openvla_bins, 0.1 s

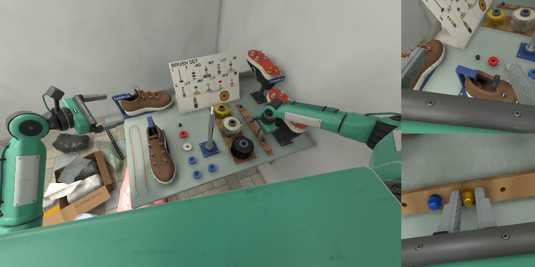R 334 -1 884, 0 54 84, -33 -79 51, 18. L -316 -86 550, 60 -31 73, 61 77 -17, 110. Base. Camera 764, 0 -55 -83

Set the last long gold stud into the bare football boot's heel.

128 127 126 128 128 128 0 128 128 128 128 128 128 255 128 128 128
